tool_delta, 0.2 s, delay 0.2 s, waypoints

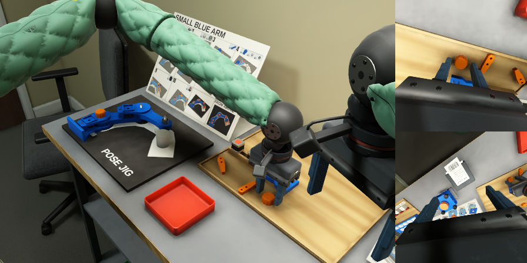R 196 364 325, 0 100 0, -42 0 91, 110. L 177 631 628, 0 100 0, -68 0 73, 45. Base. Camera 663, 0 58 81, 100 -1 0

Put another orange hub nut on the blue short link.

R500500500500500499500 L500500505500500500500 B500500500
